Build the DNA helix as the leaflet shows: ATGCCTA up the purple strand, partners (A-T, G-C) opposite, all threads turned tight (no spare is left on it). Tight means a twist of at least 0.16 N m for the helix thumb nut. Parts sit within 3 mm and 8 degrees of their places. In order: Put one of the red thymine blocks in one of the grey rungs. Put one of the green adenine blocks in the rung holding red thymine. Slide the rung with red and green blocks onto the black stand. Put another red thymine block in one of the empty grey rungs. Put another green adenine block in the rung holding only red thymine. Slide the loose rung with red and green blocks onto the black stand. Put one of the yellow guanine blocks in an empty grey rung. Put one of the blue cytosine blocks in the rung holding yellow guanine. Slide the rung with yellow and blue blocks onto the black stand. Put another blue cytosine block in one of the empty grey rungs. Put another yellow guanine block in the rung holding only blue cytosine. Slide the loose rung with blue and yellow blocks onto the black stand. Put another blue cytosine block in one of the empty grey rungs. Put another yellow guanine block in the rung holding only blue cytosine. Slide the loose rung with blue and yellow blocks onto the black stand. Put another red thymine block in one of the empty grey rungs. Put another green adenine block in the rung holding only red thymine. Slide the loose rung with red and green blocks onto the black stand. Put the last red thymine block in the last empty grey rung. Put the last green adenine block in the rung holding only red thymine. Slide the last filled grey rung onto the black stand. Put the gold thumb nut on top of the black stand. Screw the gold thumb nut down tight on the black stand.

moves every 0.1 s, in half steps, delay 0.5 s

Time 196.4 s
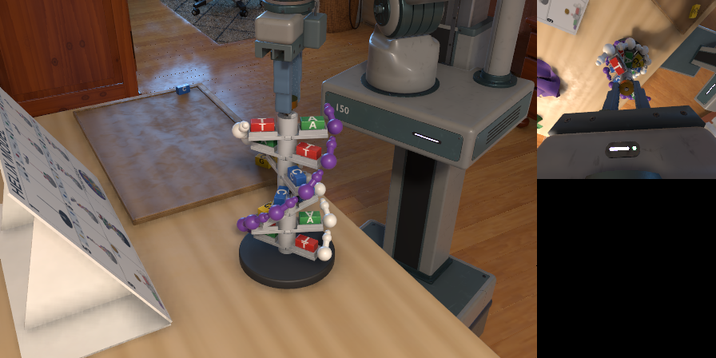C532 R506583433499600501544500590024e583517478

R500500500500614500500e508540475
R500500500500614500500
R499500502500612500500e504538479
R499500502500586500500
R500500500500542500500
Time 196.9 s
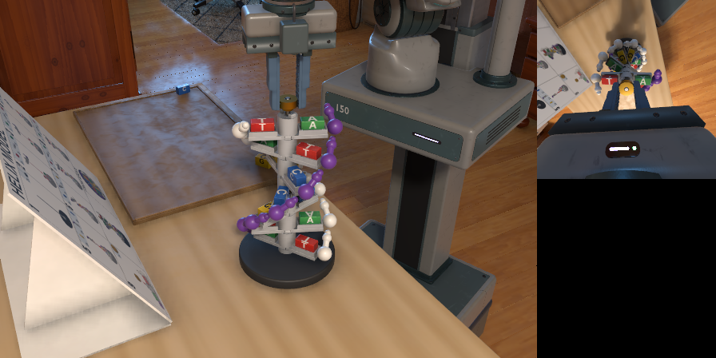C532 R506583433499600501600501506024e587528471

hold
R500500500500502500500
hold
hold
R500500500500500500510
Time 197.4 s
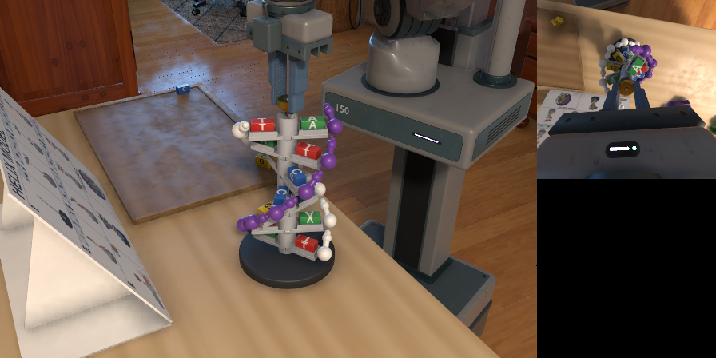C532 R506583433499600501561501421024e588537465

R500500500500500500509
hold
hold
R499500502500474500500
R500500500500430500500e499480511
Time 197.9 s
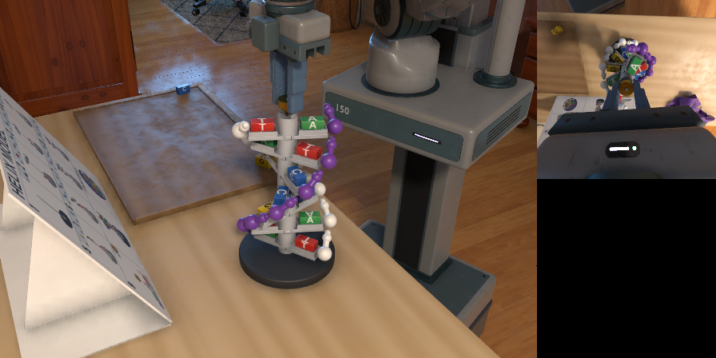C532 R506583433499600501557501418024e588538465

R500498500500400500500
R502498501500390500500e496464521
R502498501500388500500
R500500500500386500500e492464523
R500500500500386500500
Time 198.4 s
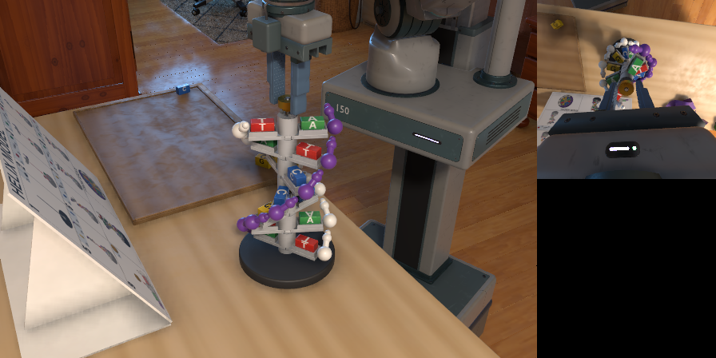C532 R506583433499600501568501427033e588537465

R502500501500388500500e489464526
R501498503500388500500
R501498503500388500500e483464527
R499500502500388500500
R499500502500388500500
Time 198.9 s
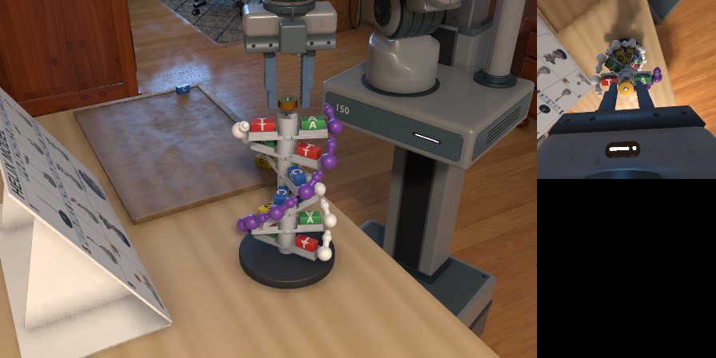C532 R506583433499600501598501521033e587527471

R499500502500388500500e477468526
R500498500500388500500
R500500500500388500500
R499498502500388500500e475474526
R498500504500388500500
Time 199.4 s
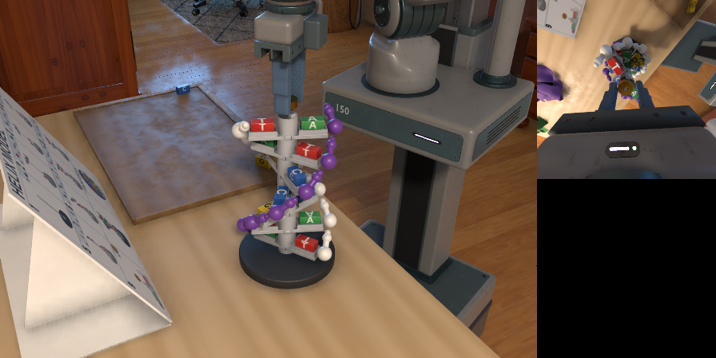C532 R507583433499600501531500595033e583517478

R500500500500388500500
R497500501500388500500e475482523
R499498502500388500500
R501500498502388501500
R498500499500388500500e476488517
